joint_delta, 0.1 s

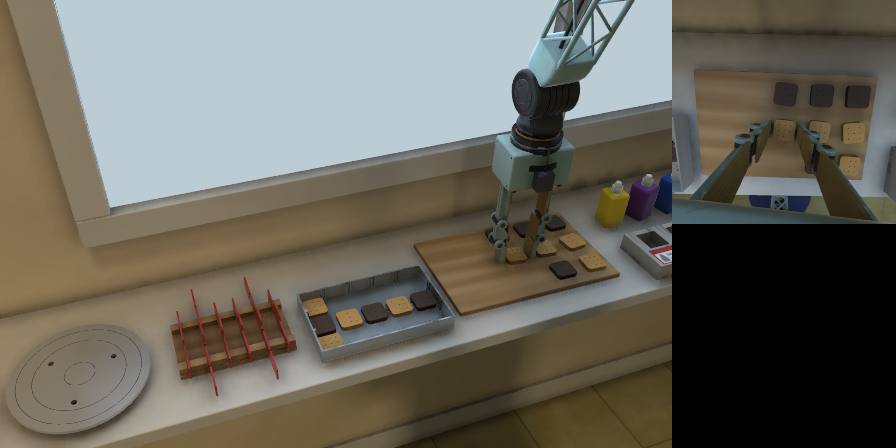R joints 2 41 116 0 23 6, 715 -20 42, 0 0 -100, -12 -99 0, 52. Torso joints 107. Camera -145 655 873, 76 -26 -60, -33 -94 -1

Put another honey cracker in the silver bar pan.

R500502502500495500500
